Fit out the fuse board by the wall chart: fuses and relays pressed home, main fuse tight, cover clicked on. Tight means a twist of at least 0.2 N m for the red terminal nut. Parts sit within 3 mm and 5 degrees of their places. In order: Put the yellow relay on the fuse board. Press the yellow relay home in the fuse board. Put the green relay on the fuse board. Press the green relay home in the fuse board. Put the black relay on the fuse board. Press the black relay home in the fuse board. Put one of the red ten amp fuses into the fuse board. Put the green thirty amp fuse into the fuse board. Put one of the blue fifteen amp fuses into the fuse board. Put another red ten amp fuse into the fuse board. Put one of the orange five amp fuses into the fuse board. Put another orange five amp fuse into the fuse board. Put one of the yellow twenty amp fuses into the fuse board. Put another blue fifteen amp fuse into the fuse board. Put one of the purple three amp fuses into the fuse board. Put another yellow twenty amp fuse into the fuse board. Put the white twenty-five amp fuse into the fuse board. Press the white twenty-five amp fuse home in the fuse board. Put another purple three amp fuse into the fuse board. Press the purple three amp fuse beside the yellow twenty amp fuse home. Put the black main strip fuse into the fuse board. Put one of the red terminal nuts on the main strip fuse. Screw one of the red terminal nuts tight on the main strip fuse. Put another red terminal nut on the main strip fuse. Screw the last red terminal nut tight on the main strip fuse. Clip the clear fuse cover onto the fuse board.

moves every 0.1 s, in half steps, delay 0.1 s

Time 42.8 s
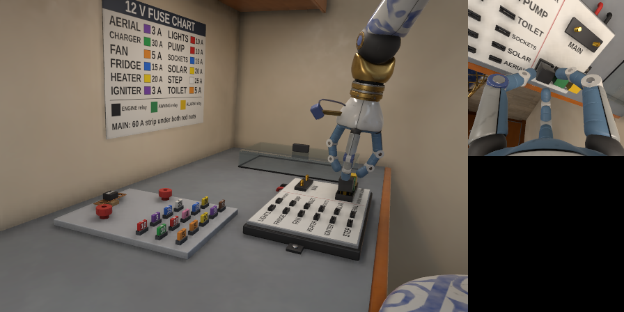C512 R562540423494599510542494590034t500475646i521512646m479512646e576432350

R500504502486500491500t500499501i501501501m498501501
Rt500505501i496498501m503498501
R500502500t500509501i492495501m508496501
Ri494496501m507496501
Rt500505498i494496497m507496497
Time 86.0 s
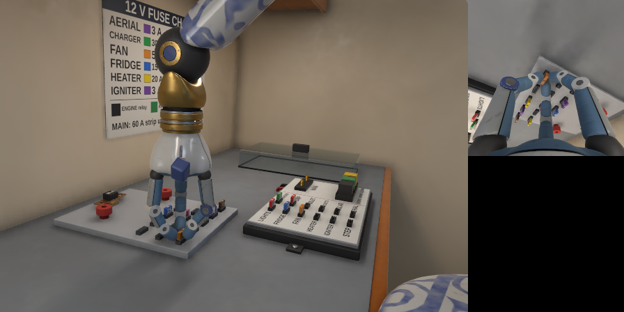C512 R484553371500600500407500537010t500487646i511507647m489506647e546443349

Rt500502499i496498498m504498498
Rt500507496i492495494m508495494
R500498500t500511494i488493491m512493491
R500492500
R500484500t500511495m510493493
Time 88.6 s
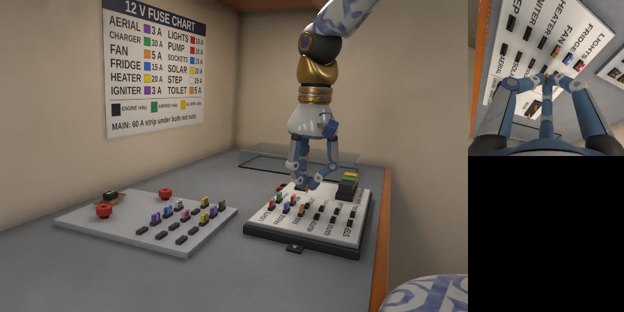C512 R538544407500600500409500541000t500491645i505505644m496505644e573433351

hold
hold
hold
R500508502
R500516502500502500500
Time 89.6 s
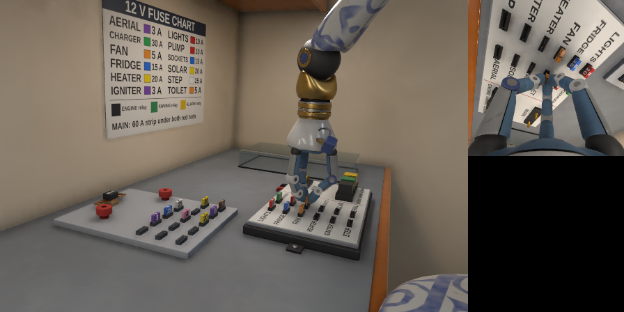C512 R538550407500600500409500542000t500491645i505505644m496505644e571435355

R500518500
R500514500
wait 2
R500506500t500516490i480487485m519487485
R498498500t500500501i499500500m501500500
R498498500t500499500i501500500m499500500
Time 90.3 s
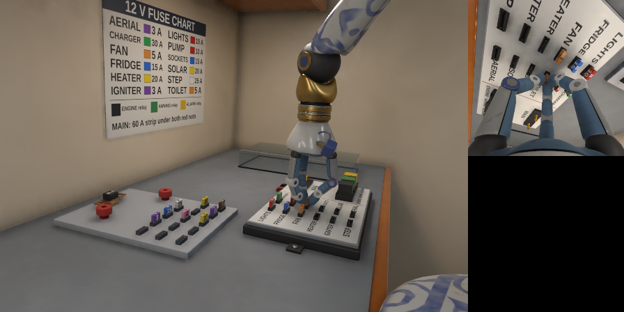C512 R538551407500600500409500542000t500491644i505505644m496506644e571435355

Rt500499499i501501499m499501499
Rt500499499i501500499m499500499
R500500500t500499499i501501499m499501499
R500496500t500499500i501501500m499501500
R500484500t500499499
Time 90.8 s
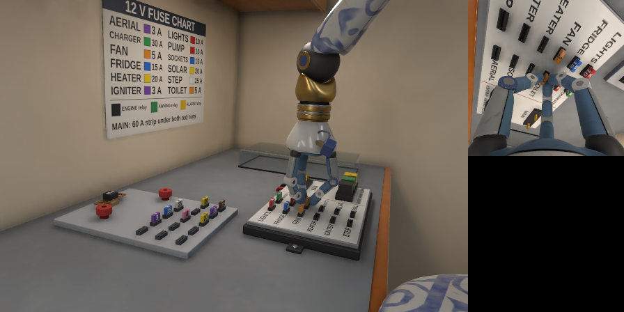C512 R538551407500600500409500542007t500487645i508507644m493507644e571435355

R498470500
R485458495t500499501i503501501m497501501
R468454487500498500500t500498502i505501502m495501502
R440468475t500498502i505501502m494501502
R413486465500498500500t500498501i504501501
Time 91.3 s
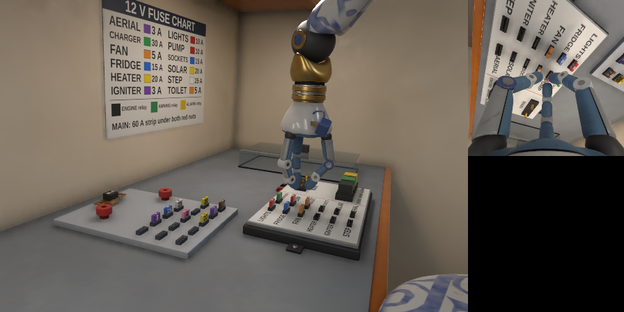C512 R533542405500600500409500541013t500485646i511508645m489508645e572433351

R396498459500496500500m497500501
R389500456i502500501
R387500455500496502500t500499500
R391502456m499500500
R404510461500498502500
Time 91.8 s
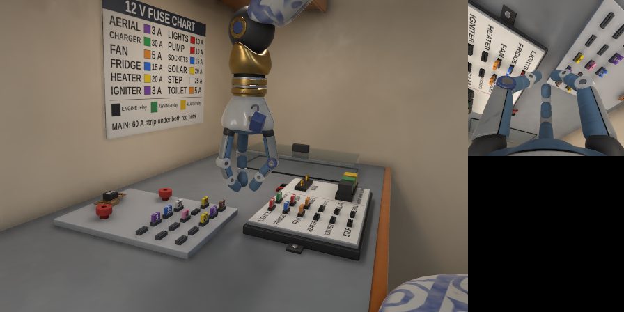C512 R505541394501600500408501538018t500483646i515509647m486508646e562436351

R425518470500498502500
R455526482
R479528493502498502500
R494520499
hold
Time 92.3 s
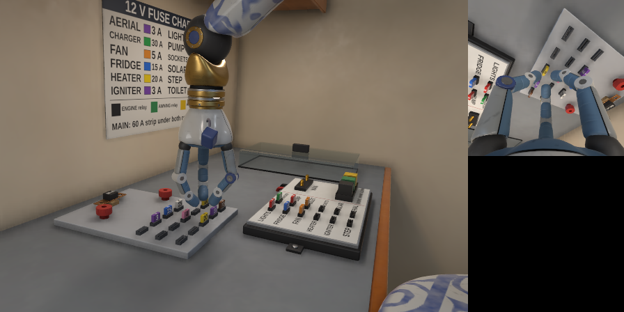C512 R491547388500600500407500537019t500483646i515509647m485508646e551442353

hold
hold
R500512500
R500524500t500502500i497498499m502499500
R500530500t500504500i495497499m504498500
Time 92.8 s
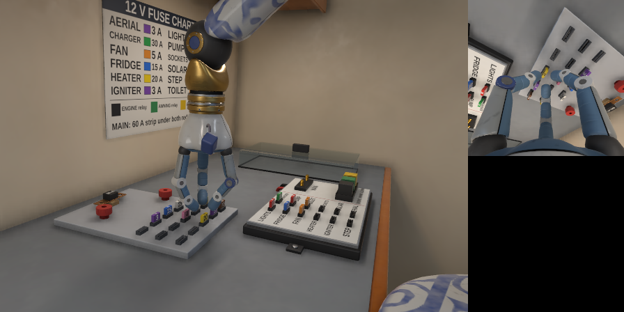C512 R491549388500600500407500537019t500483646i515509647m485508646e551442354

R500526500t500504500i495497500
R500514500t500504500i496498500m504498500
Rt500504500i496498500m504497500
Rt500499500i495497500m504497500
Rt500502499i497498498m503498498
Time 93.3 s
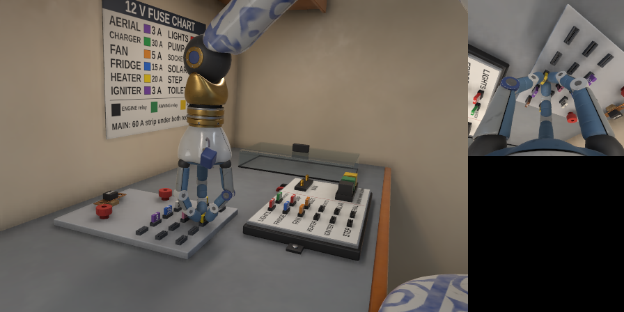C512 R491553388500600500407499537008t500487647i510506647m490506647e549444355

Rt500507496i493495495m507495495
Rt500512494i490493492m510493492
R500492500i489493493m510493493
R500484500i489493493m510493494
R500480500
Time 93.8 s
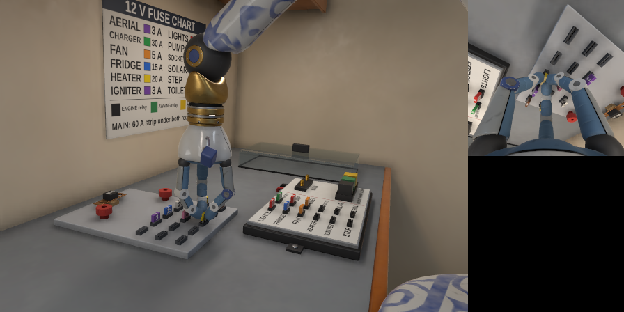C512 R491552388500600500407500537002t500488646i506505645m493505645e549444355

R500482502
hold
R500496500
hold
hold
R512490501t500514493i486491490m514491490
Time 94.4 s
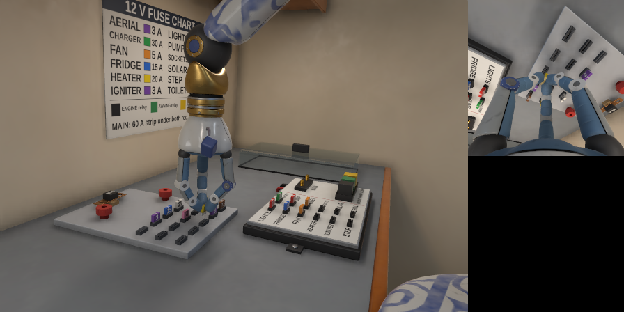C512 R491549388500600500407499537002t500488646i506505645m494505645e550442354

R530478502t500524485i475484478m525484478
R558464506500502500500t500532476i466479463m534479463
R582458509i466479462
R602466511498504498500t500531476
R616480512t500531477i466478463
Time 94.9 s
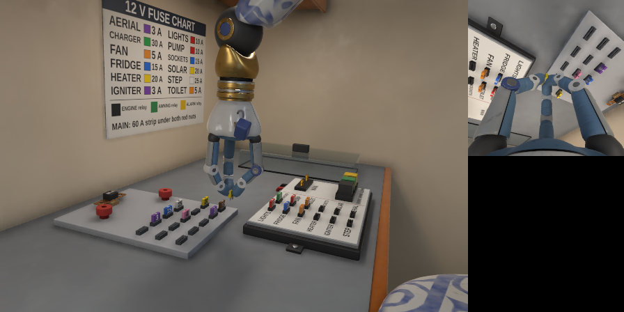C512 R505542390499600501407499538000t500490645i505505644m495505644e559437350

R622490514500504500500
R620498513
R606508510498502498500
R586518510498502498500
R552526507
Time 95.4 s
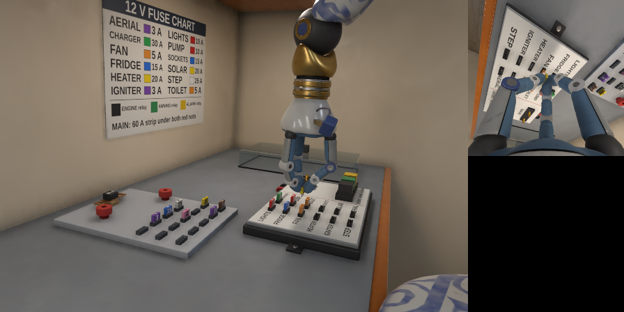C512 R535541393499600500409499541000t500490645i504505644m495505644e575430342

R524530503
R506520501
R502506500
hold
hold
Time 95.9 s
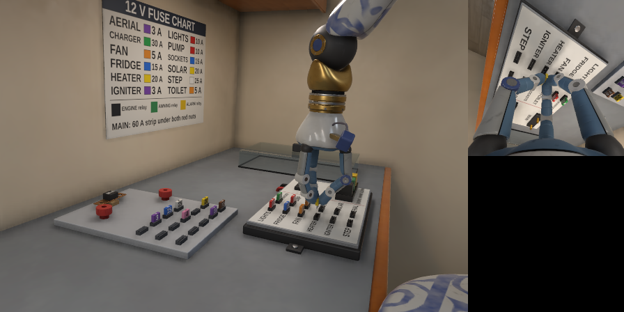C512 R540546394499600500409499541000t500490645i504505644m495505644e575430343

R498508500
R500518500
R500520500
R500516500
R500514500
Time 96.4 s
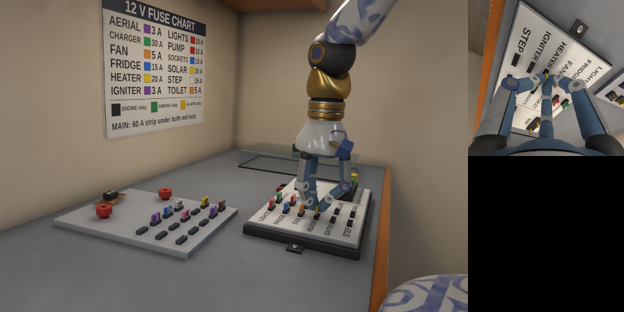C512 R540549394500600500409500541000t500490645i504505644m495505644e574431345

R500516500
R500518500
R500520500
R500518500
R500514500
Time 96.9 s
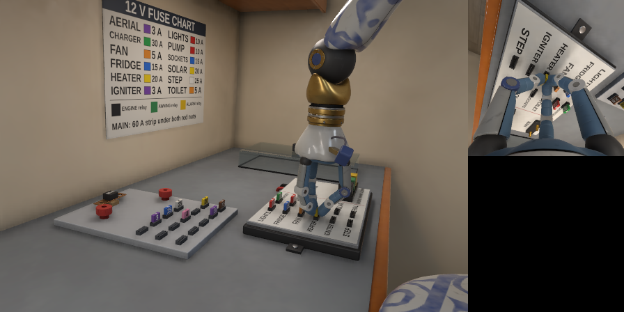C512 R540551394500600500409499541000t500491644i504505644m495505644e573431346

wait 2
R498506500t500517490i480487484m519488485
R498500502t500500499i499500500m501500500
R498500502t500499500i501500500m499500500
R500500500t500499500i501501500m499501500
R500500500t500499499i501501499m499501499
Rt500499499i502501499m499501499
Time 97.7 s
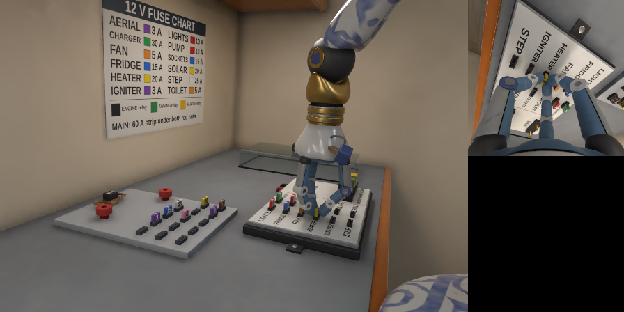C512 R540551394500600500409500541006t500487645i507507645m492507645e574431346

Rt500498499
Ri501500500m499500500
R500492500
R500476500t500499501i504501501m497501501
R494462501t500499502i505501502m495502502
R479452502t500498502i505501502m495502502
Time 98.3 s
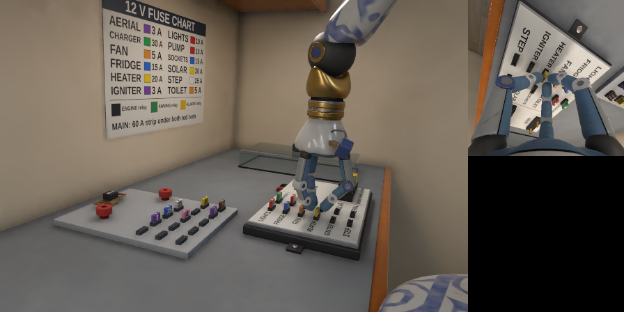C512 R540547394500600500409499541010t500485645i510508645m490507644e574431345

R453460500i504501501
R422478502500498500500m497500501
R397494503
R383500504500498500500
R375500502500496500500
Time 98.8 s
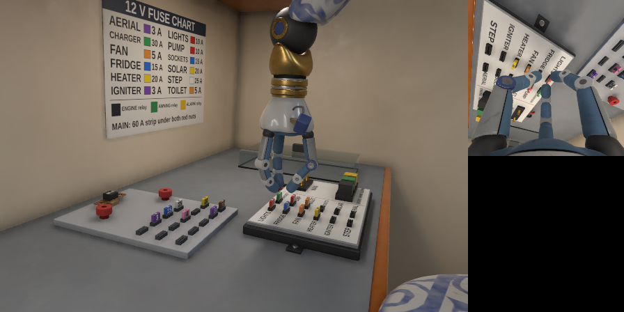C512 R521541394500600500409500540018t500483646i514509646m485508646e570432345

R372500503t500499500
R374502504
R375502502502498502500
R383506502
R399512503502498502500
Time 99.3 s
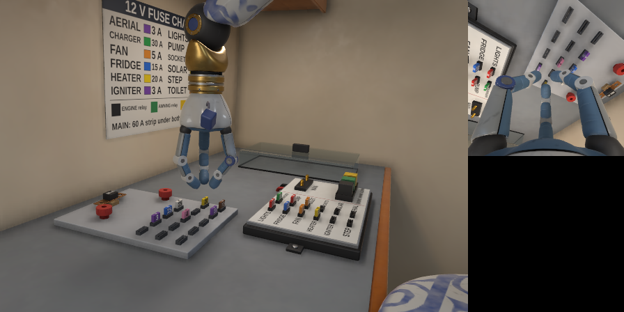C512 R487541394501600500408501538018t500482646i515509646m485508646e551442355

R428522503
R461530502
R487526501
R498512500500498502500
R500502500
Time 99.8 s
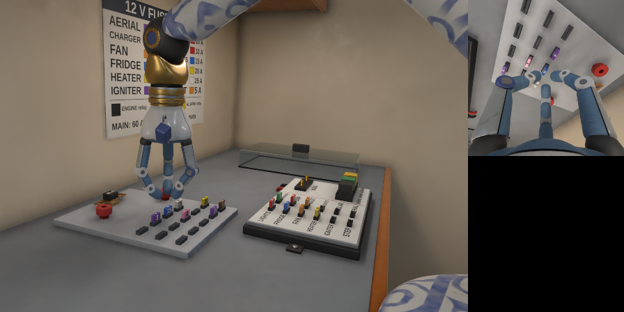C512 R474547395500600500407500538018t500482646i515509646m485508646e540452359

hold
hold
R500508500
R500516500
R500522500
R500524498t500502500i499499500m502499500
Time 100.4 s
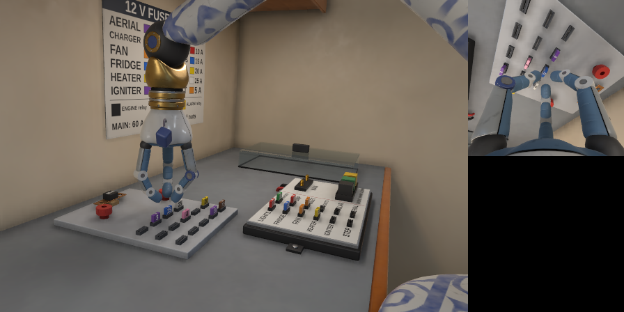C512 R474548395500600500407500537018t500482646i515509646m485508646e539453359

R500522498t500504500i497498500m504498500
R500516500
R500508500t500504500i497498500m504498500
Rt500504500i497498500m504498500
Rt500504500i497498500m504498500
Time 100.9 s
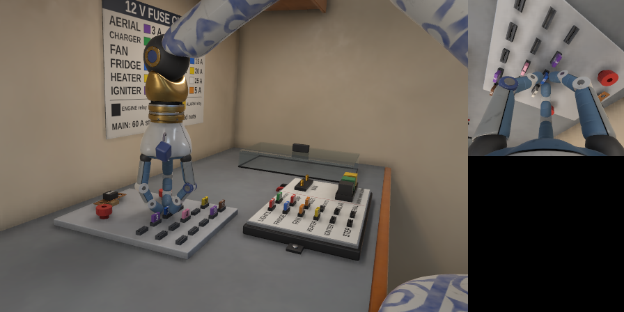C512 R474553395500600500407500537011t500486646i512507646m489506646e538454360

Rt500501500i500499500m501499500
Rt500504498i495497497m505496497
Rt500508495i490494493m510493493
R500494500t500511494i487492492m513492491
R500484500i491493494m509492493
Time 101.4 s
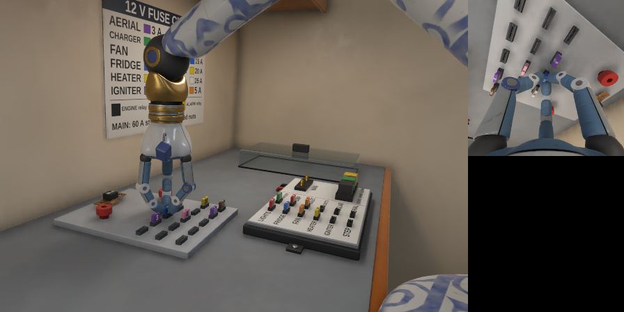C512 R474553395500600500407500537004t500488646i508506645m493505646e538454360

R500480500t500511495i493493496
R500482500
R500488500t500511494i494493496
hold
hold
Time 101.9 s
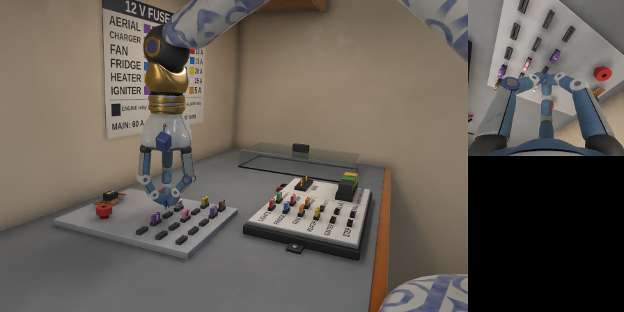C512 R474549395500600500407500537002t500489646i506505644m494505645e539453359

Rm507491495
R502498500t500515492i490490493m511489492
R512492503t500525484i478483481m523482479
R526482503t500533474i469478467m533477464
R552466507500502500500t500533474
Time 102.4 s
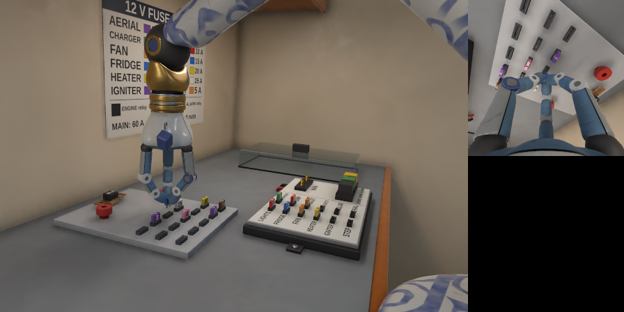C512 R475549395500600500407500537001t500489646i506505644m494504645e540452359

R574456510t500533474i467480465m535479462
R596464512
R609478515500502498500t500532475
R617488515i468479465
R619496515498502500500
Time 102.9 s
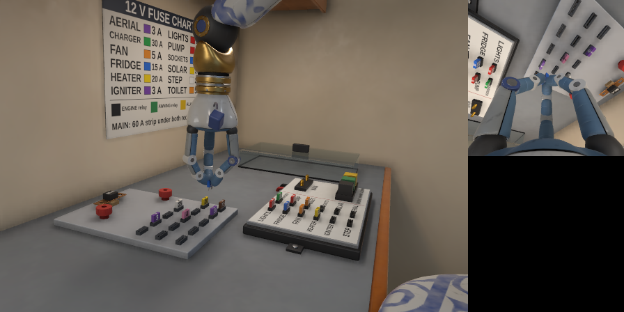C512 R496540398499600501408499538000t500490645i504505644m495505644e555441355

R619500515498504500500
R617500515
R616500514
R614502514500502498500
R599508513
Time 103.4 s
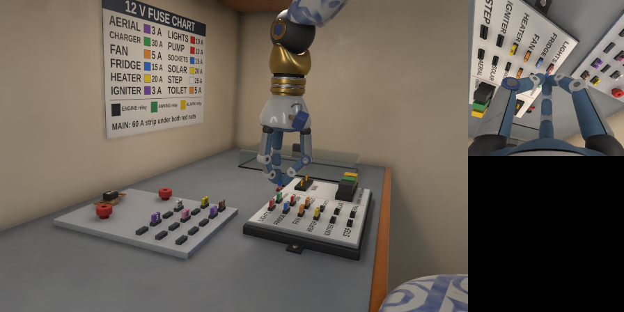C512 R527540402499600500408499540000t500490645i505505644m495505644e571433349

R578518510498502498500
R546526506
R522528503
R506518501
hold
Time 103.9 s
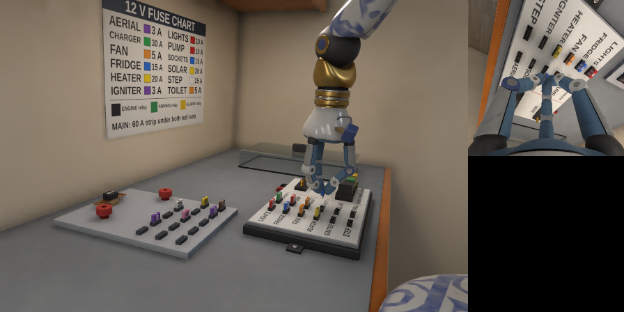C512 R545545404499600500409500541000t500490645i505505644m495505644e576432348

hold
hold
R498508500
R498518502
R500520502
R500516502
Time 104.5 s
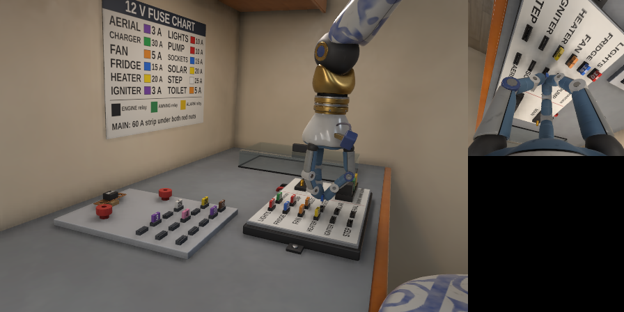C512 R544548404500600500409500541000t500490645i505505644m495505644e575432350

R500514500
R500516500
R500518500t500531476
R500520500
R500516500
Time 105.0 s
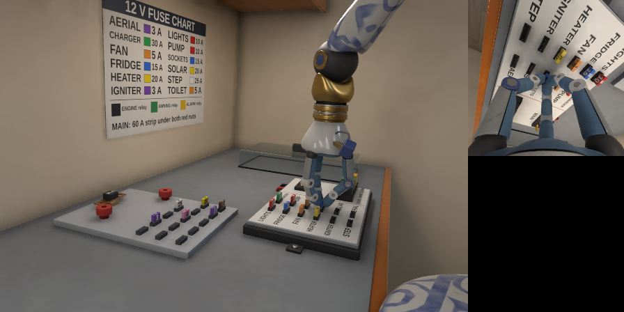C512 R545551405500600500409500541000t500491645i504505643m495505644e574433352

Rt500531477m534478463
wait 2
R498506500t500517490i481488485m520487484
R498500502t500500499i499500500m501500500
R498500502t500499500i501500500m500501500
Rt500499500i501501500m499501500
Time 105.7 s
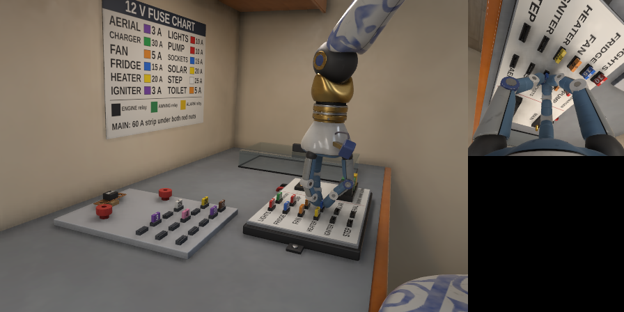C512 R544551405500600500409500541003t500488645i505506644m494506645e574433352

Rt500500499i501501499m499501499
Rt500499499i501501499m499501499
R500500500t500499499m499501499
R500498500
R500484500t500499500
R498470500
R484458497i502501501m498501501
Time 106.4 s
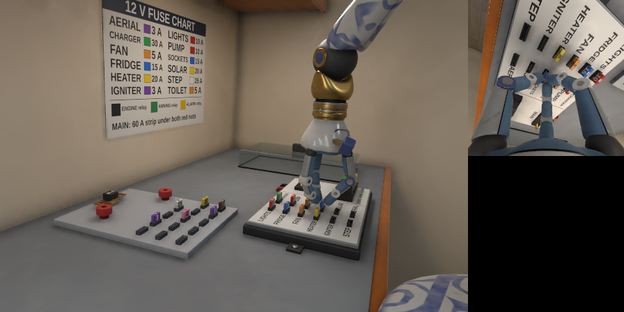C512 R544549405500600500409500541008t500486644i507507643m492507644e574433351

R464454494500498500500t500499501i505501502m496501501
R433468490t500498502i506501503m495501502
R407486486500498500500i505501502m495501501
R391498485500498500500m497501501
R383500483500496500500i502500501
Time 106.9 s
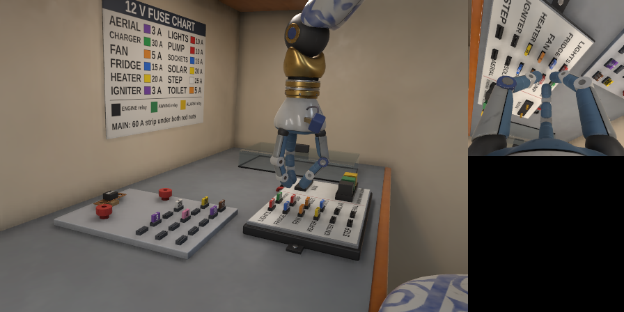C512 R528541402500600500408500540016t500484646i513509646m486508646e571433349

R381500483t500499500
R385502484500498502500e449528526
R399510485502498502500e454530525
R419518487502498502500
R451526492
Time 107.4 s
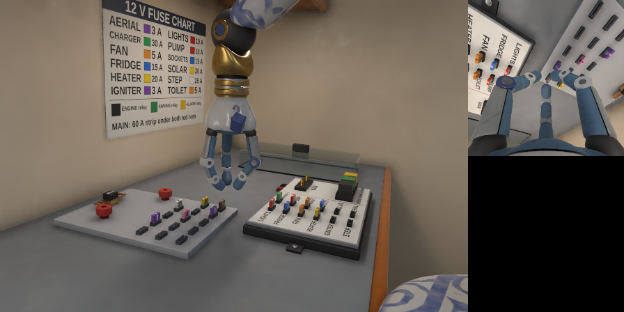C512 R499542397501600500407501538018t500483646i515509647m486509646e558440355

R478530497500498502500
R494520501
R500506500
hold
hold
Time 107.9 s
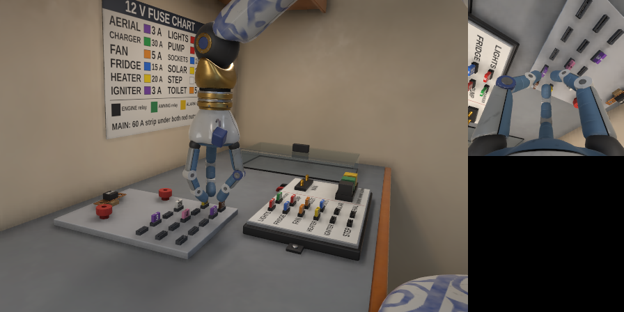C512 R494547397500600500407500537018t500483646i515509647m486509646e552443358

R500508502
R500516502
R502520500
R502522500t500503500i497498500m501499500
R500520500t500505500i495497500m503498500
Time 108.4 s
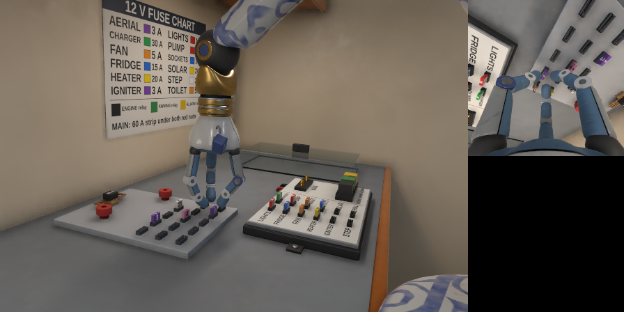C512 R494550397500600500407500537018t500483646i515508647m486509646e552444359

R500516500
R500510500t500505500i495497499m503498500
Rt500505500i495497499m503498500
Rt500499500i499500500m504498500
Rt500503498i496497498m503498498
